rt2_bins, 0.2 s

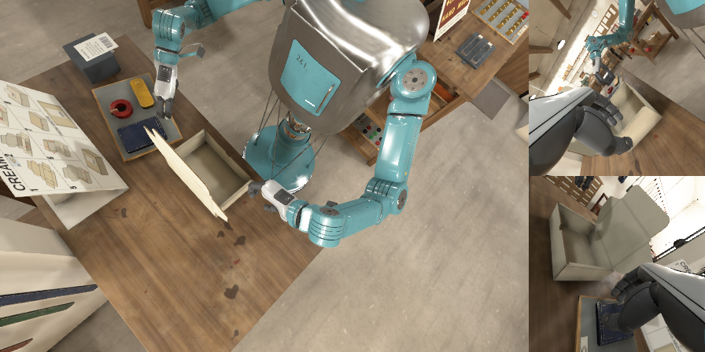R 521 -214 114, 16 1 -99, 76 64 12, 34, tips 15 22 124, 21 72 125, 4 71 125. L 515 187 142, 17 -23 -96, 4 97 -22, 34, tips 16 -23 124, 21 -71 126, 4 -71 125. Base. Camera 716 245 822, -35 -14 -93, -71 68 16

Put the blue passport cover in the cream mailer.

0 129 124 125 126 131 101 164 128 128 128 128 128 128 128 128 128 128 128 128 128 128 128 166 128 128 128 128 128 128 128 128 128 128 128 128
